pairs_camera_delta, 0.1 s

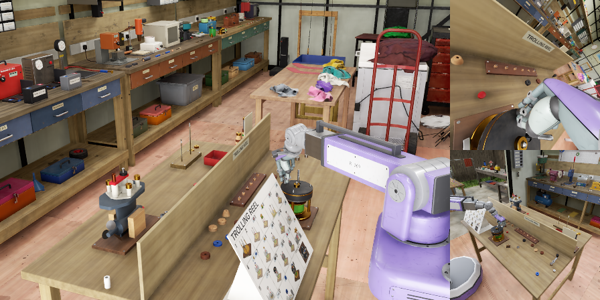R 228 110 1838, 15 93 32, -34 -26 91, 9, tips 14 36 121, 24 61 123, 6 59 123, -9 31 75, -17 31 66. Base. Camera 907, 0 -93 -36

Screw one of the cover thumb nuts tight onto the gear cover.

position x=-1 y=-1 z=+1 rotation rx=+4.8 ry=+28.0 rz=+9.5 grip=-9 thumb thumb_x=+2 thumb_y=+14 thumb_z=-5 index index_x=-1 index_y=-7 index_z=-2 middle middle_x=-1 middle_y=-7 middle_z=-3 ring ring_x=+0 ring_y=-1 ring_z=-3 little little_x=+1 little_y=-1 little_z=-4 | base forward=+0 left=+0 turn_left=+0.0
